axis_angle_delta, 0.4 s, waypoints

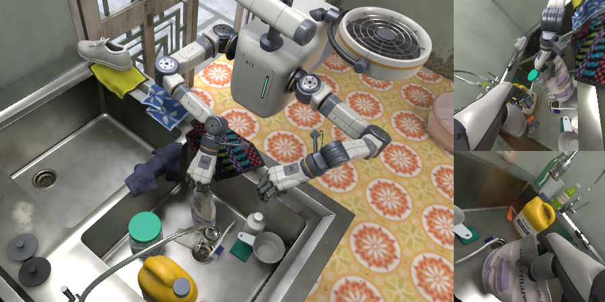R 493 96 209, 11 -2 -99, 92 38 9, 0, tips 33 39 123, 20 47 124, 5 39 121, -12 43 119, -28 49 110. L 430 298 342, 18 0 -98, -63 77 -12, 34, tips 15 -22 125, 21 -71 125, 4 -71 125, -12 -72 122, -27 -74 110. Camera 989 425 1232, -53 -28 -80, -60 79 12

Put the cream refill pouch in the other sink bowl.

right position: 0.0 0.0 -0.2; gripper: 0.0; thumb: -1.4 1.1 -0.5; index: 0.0 -0.1 -0.2; middle: 0.0 1.2 0.4; ring: 0.0 1.2 0.2; little: -0.1 1.0 0.2
left position: 0.0 0.0 0.0; rotation: 0.23 -0.97 0.12 0.1; gripper: 3.4; thumb: 0.0 0.0 0.0; index: 0.0 0.0 0.0; middle: 0.0 0.0 0.0; ring: 0.0 0.0 0.0
